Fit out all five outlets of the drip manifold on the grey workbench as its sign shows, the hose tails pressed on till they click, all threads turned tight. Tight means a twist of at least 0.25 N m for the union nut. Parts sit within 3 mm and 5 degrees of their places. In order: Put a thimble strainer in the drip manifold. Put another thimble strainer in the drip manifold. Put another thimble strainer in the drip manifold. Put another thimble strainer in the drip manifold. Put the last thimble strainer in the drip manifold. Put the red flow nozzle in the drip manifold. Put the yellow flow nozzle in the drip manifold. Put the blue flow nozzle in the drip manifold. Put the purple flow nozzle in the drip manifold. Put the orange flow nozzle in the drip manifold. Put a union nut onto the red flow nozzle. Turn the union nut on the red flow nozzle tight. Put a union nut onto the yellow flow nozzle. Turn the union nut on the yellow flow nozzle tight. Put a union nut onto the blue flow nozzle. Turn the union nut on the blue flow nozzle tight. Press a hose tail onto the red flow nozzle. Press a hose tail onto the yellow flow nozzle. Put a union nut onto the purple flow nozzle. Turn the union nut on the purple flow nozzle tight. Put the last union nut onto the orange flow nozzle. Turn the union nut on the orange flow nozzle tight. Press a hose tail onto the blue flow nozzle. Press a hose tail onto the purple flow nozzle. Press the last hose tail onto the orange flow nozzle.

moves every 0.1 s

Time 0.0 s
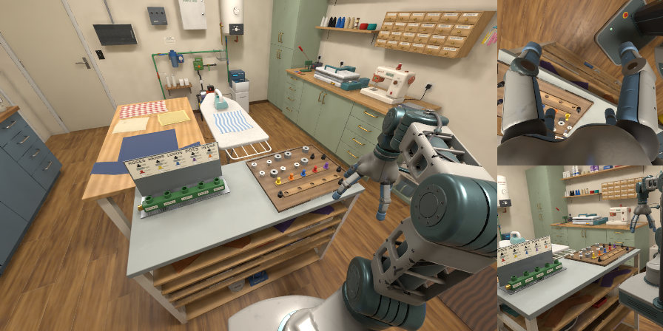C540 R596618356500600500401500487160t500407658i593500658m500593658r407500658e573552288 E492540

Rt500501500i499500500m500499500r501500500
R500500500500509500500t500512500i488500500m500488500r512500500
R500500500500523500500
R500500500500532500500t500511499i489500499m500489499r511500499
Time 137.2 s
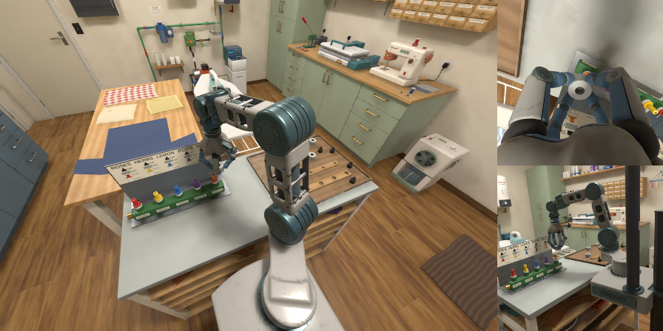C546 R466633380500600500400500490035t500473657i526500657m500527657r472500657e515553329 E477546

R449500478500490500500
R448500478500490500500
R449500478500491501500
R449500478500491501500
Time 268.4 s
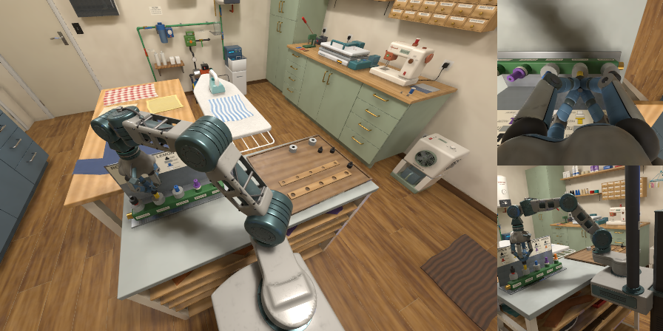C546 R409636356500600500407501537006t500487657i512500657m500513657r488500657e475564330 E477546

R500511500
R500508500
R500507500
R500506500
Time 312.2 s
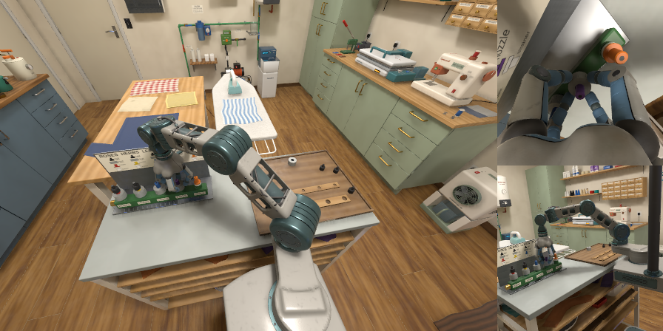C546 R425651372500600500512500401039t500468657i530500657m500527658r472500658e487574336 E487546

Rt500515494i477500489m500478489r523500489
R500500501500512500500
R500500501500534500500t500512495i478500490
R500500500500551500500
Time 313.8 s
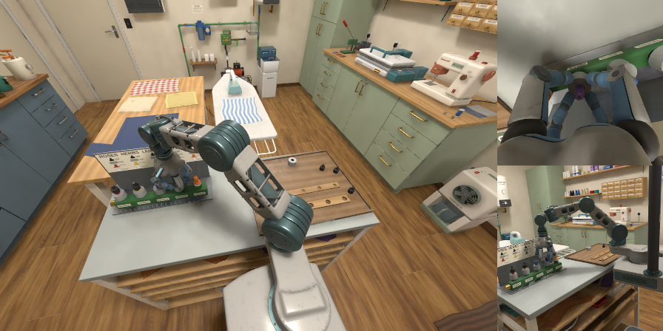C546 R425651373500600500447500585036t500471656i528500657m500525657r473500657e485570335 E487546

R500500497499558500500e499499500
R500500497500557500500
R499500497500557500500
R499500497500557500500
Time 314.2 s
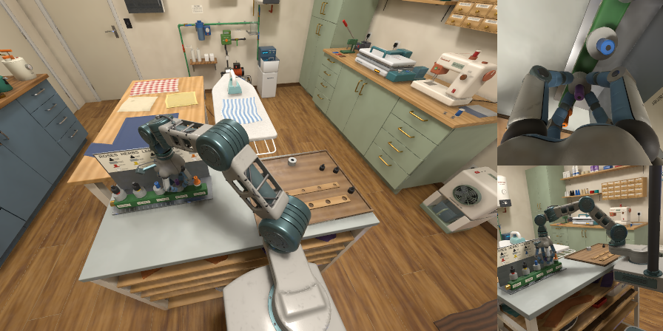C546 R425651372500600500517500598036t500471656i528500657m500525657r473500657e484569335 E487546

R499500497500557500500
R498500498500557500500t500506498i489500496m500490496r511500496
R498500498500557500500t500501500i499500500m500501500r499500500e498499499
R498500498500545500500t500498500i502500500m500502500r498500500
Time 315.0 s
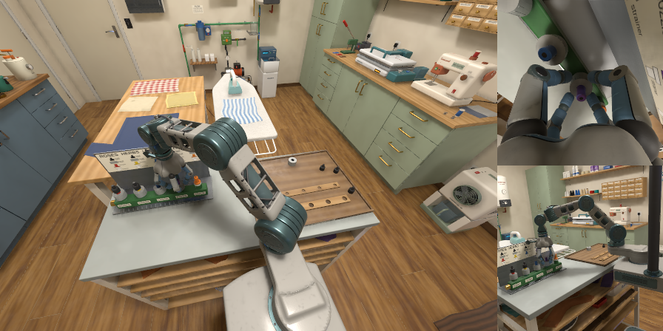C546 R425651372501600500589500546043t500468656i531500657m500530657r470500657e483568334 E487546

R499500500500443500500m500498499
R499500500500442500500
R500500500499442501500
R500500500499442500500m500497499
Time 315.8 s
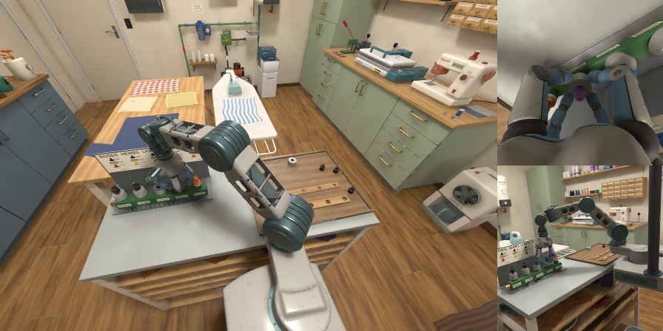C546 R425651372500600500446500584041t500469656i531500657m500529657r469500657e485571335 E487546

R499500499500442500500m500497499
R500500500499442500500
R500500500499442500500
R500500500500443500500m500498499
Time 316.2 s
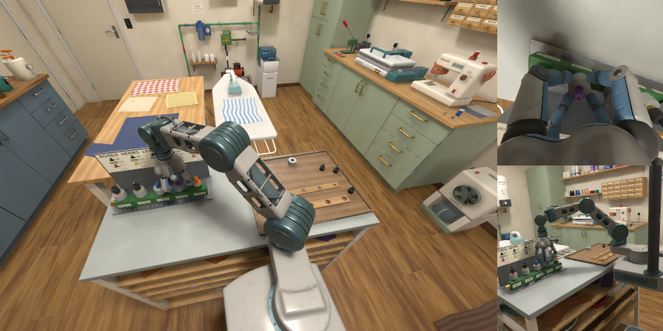C546 R425652372500600499401500517040t500469656i531500657m500528657r469500657e485572336 E487546

R501500499500443500500
R501500500500442500500t500501500e502507502
R500500500500442500500r501500499
R500500500500442500500
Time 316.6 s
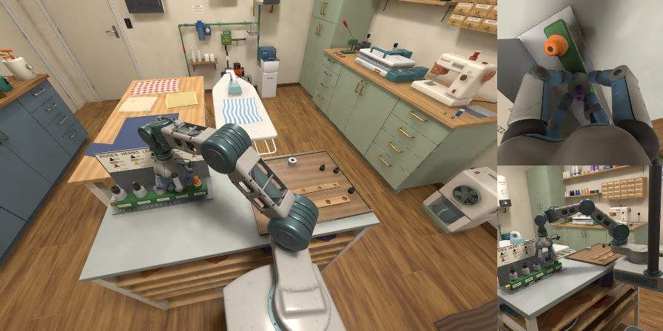C546 R425651372500600499421500438039t500469656i531500657m500528656r469500657e486573336 E487546

R500500500500442500500r501500500
R500500500500442500500t500498501i496500500m500503501r504500500
R500500500500443501500t500498501r503500501
R500499500500455501500r504500500
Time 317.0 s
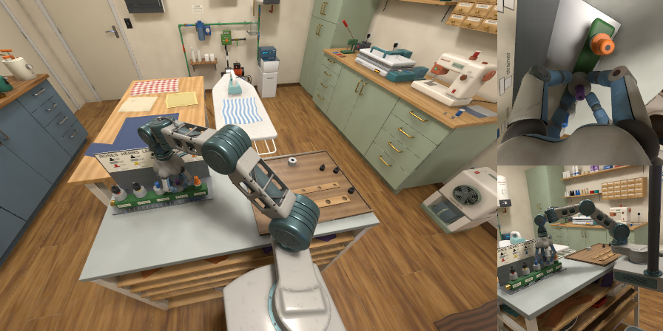C546 R425652372500600500492500400042t500468657i530500657m500529657r471500657e486574337 E487546

R500499500500477500500t500502500i497500499m500498500r503500499
R500500500t500508497i488500495m500488496r512500495
Rt500513495i480500491m500480492r520500491
Rt500513494i478500489m500480490r522500489
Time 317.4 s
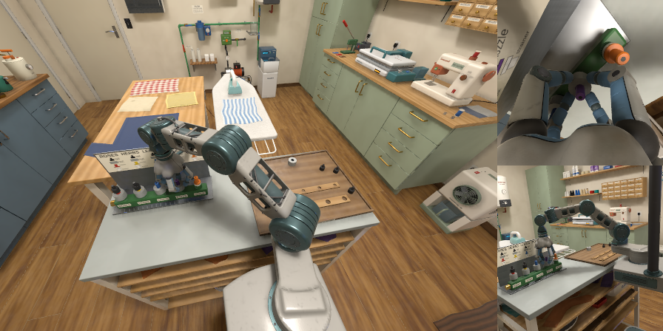C546 R425652372501600500513499401038t500470657i529500657m500527656r473500657e486574337 E487546

Rm500482491
Rt500512495r520500490
R500499500500504500500m500483492
R500499500500522500500i479500490
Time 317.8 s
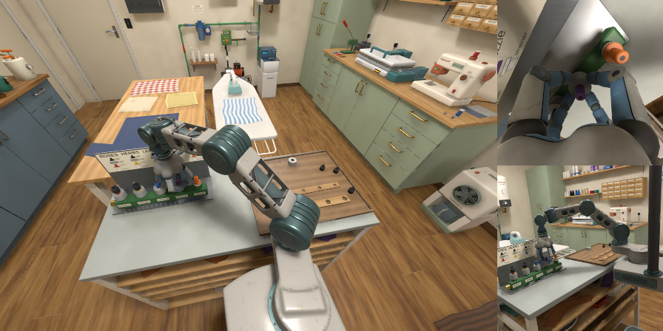C546 R425652372501600500511499401036t500471656i528500657m500526656r474500657e486574337 E487546

R501499500501542500500
R501499500501553500500e501500499
R501499500500555500500
R501499500500555500500
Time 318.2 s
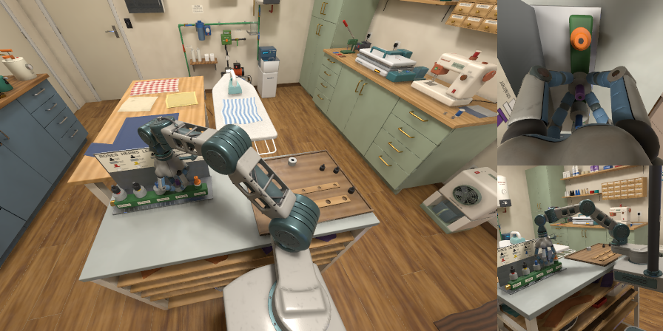C546 R425652372500600500446500416036t500471656i528500657m500526656r473500657e486574336 E487546

R501499499500555500500
R501499499500555500500
R501499499500555500500
R501499499500555499500
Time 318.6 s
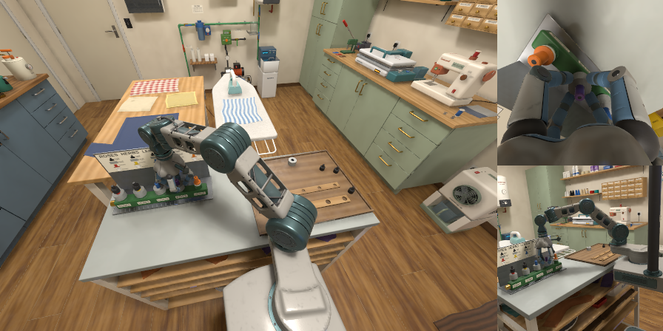C546 R425652372500600500401500489036t500471656i528500656m500526656r473500657e486572336 E487546

R501499498500555499500
R501499498500554500500
R501499498500552500500
R501499498500541500500
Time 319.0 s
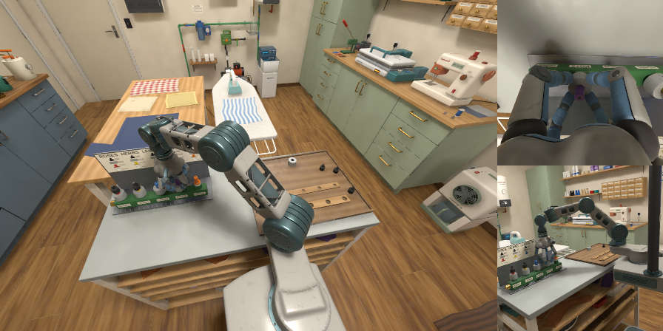C546 R425652372500600500421500561036t500471656i528500656m500526656r473500657e485571335 E487546

R500499497500528500500e501501500
R500499497500521500500
R500499497499520500500
R500499497499520500500
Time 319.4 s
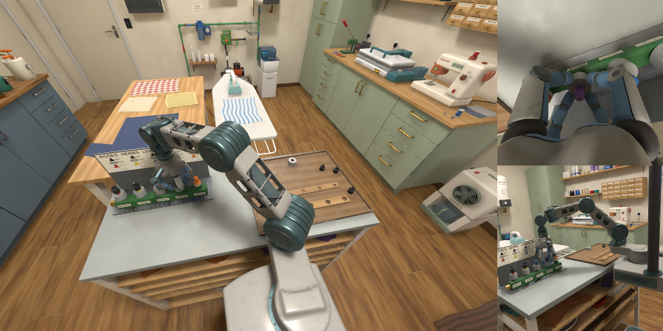C546 R425652372500600500444500583036t500471656i528500656m500526656r473500657e486571336 E487546

R500499498500520500500
R500499498500520500500
R500499498500520499500
R499499498499520500500t500510496m500481491r521499489
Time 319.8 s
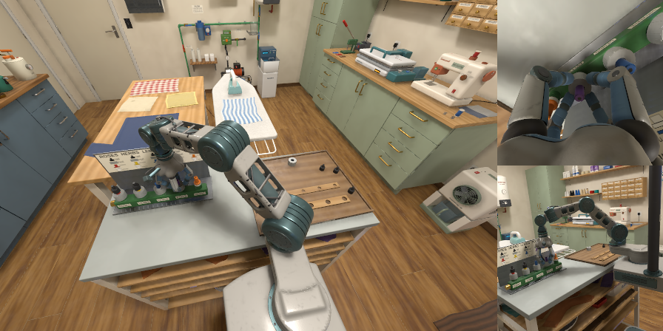C546 R425652372500600500470500596035t500472655i527500656m500526656r473500657e485570335 E487546

R499499498499519500500
R500499498500515500500
R500499498500510500500
R499499498500508500500
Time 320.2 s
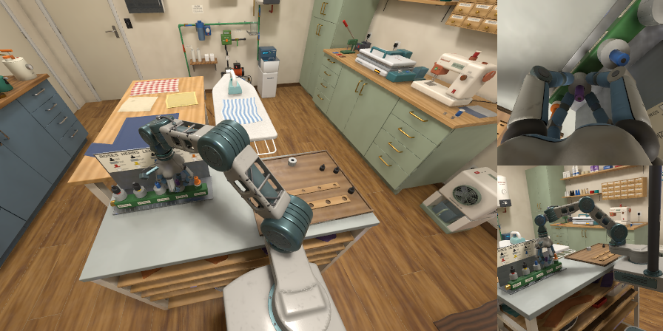C546 R425652372500600500489500599035t500472655i527500656m500526656r473500657e485570335 E487546

R500500500500499500500
hold
hold
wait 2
Rt500507498i485500494m500485494r517500493
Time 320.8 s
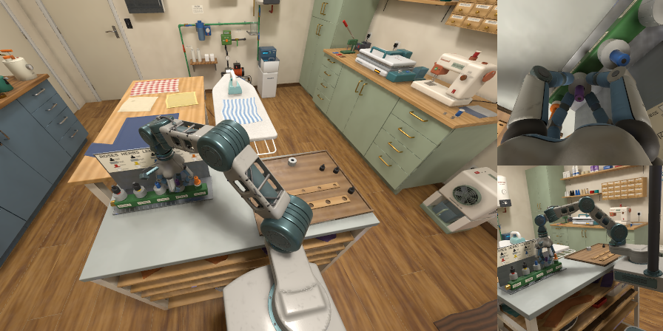C546 R425652373500600500487500599035t500472656i527500656m500526656r473500657e485570335 E487546

R500499499500499500500t500502499i495500498m500495498r506500498
Rt500499500i501500500m500501500r499500500
R500498500500501500500t500497500i503500500m500503500r497500500
R500490500t500495500i505500500m500505500r495500500
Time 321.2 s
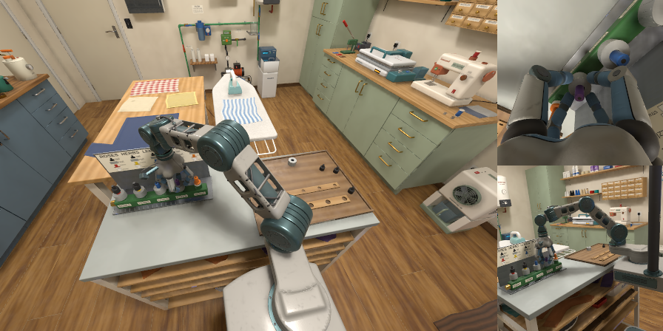C546 R425651372500600500487500599041t500470656i530500657m500529656r470500657e485570335 E487546

R501479500
R502466500t500498500i504500500m500505500r495500500
R505460501t500498501i504500500m500504500r496500500
R521467503t500498501m500504501r496500500
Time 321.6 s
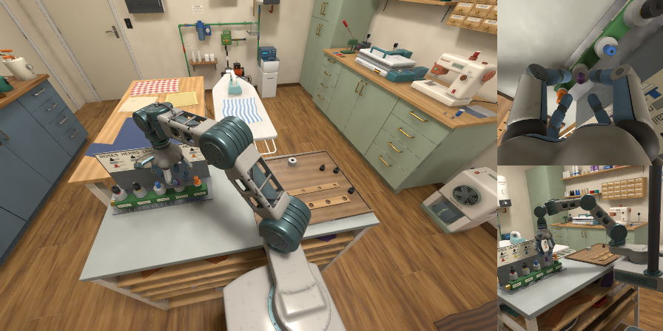C546 R426639373500600500487500599048t500466656i534500657m500534656r466500657e487567334 E487546

R539480506t500498501i502500501r498500500
R551491509
R553498509t500499501
R553502508
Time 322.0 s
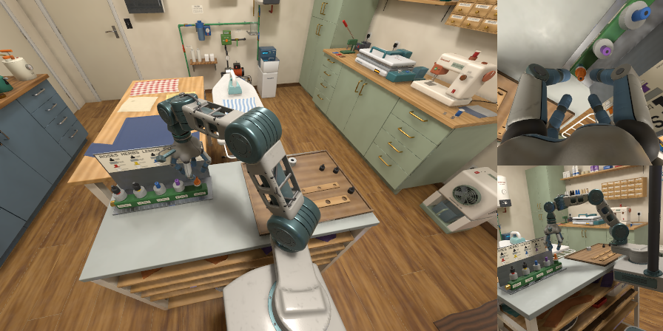C546 R447634376500600501487499599053t500464657i536500658m500536657r464500657e502560332 E487546

R554502509
R554502510500499500500
R553503511500497499500
R552504513499494499500
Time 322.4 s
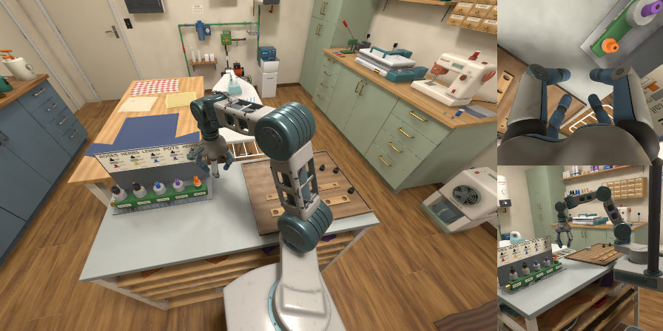C546 R467635379500600501485499599053t500464658i536500658m500536657r464500657e518556329 E487546

R551505515499491499500e531499501
R551506518500490500500
R550507520500490500500
R548508522500490500500
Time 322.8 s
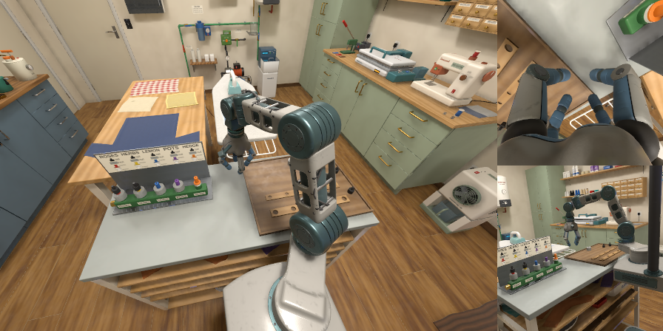C546 R491638388500600500470500595053t500464658i536500658m500536657r464500657e530556330 E487546

R547510524500490499500
R548510525500490499500
R547510525500490500500
R546510525500490500500
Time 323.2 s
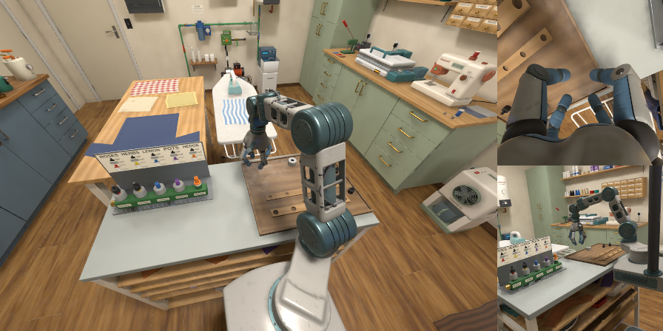C546 R511643398500600500456500590053t500464658i536500658m500536657r464500657e537557334 E487546

R546510525501490500500
R546510525501490500500
R547510525500490500500
R547510525500490499500
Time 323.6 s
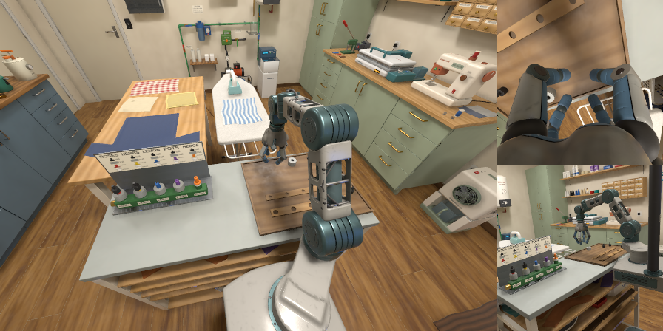C546 R528646407499600500445500583053t500464658i536500658m500536657r464500657e544561340 E487546

R547510525501490499500
R546510525501490500500
R546510524501490500500
R539509522500490500500
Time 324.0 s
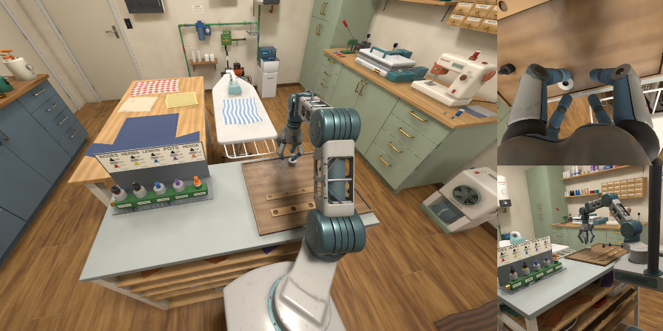C546 R549651418499600500432500573053t500464658i536500658m500536657r464500657e552566348 E487546

R531507517500490499500e513516513
R521504511501490499500e510512508
R513502507501490500500
R506501503501490500500
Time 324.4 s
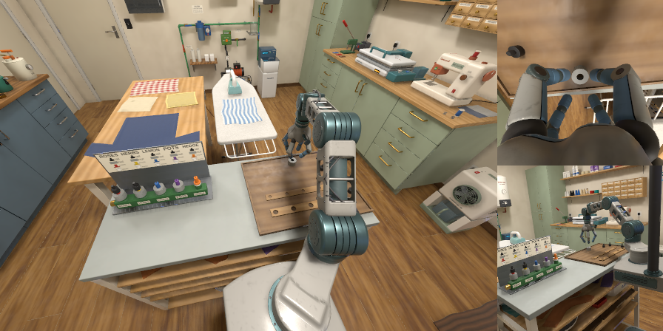C546 R558652423500600500422500562053t500464658i536500658m500536657r464500657e556572352 E487546

R502501501500491500500
R500500500500494500500
R500500500500497500500
hold
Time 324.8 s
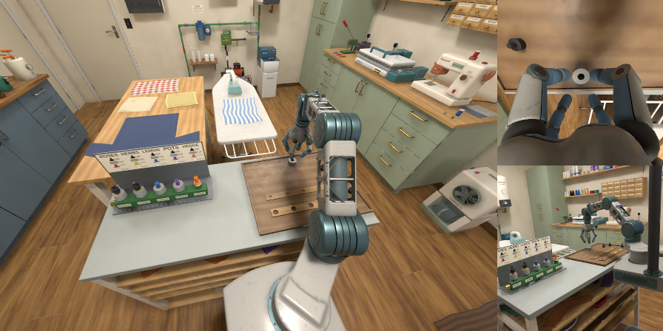C546 R558653423500600500417500556053t500464658i536500658m500536657r464500657e557572352 E487546

R500500500
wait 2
R498511501
R498523502
R498530502
